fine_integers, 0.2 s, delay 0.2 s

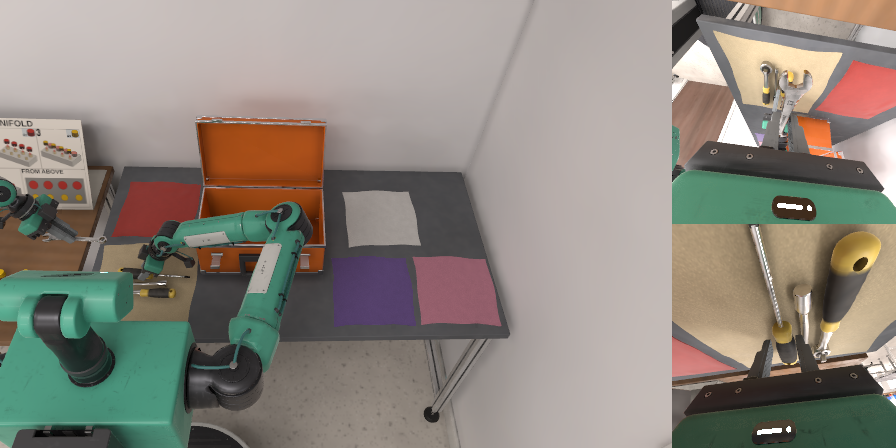R 537 99 30, 1 53 -85, -100 0 -1, 34. L 533 258 202, -2 -58 -82, 100 -2 -1, 13. Base. Camera -331 -364 1329, 64 -8 -77, -3 -100 8
53657,9946,3004,-19007,19050,5380,3393,53281,25832,20244,18872,18591,-6081,1291,0,0,0

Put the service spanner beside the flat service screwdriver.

53418,9011,6718,-19141,18986,5252,3393,53287,25838,20264,18879,18594,-6063,0,-3,4,2
